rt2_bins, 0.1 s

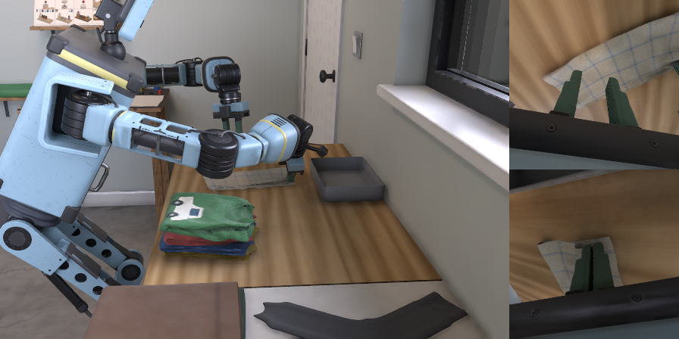R 636 -80 23, 5 47 -88, -5 -88 -47, 2. L 476 47 116, 5 -18 -98, 78 -61 15, 31. Base. Camera 268 -1474 602, 17 92 -36, 98 -18 0

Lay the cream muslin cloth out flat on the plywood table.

0 128 129 130 128 128 128 255 128 128 128 128 128 128 183 128 128 128
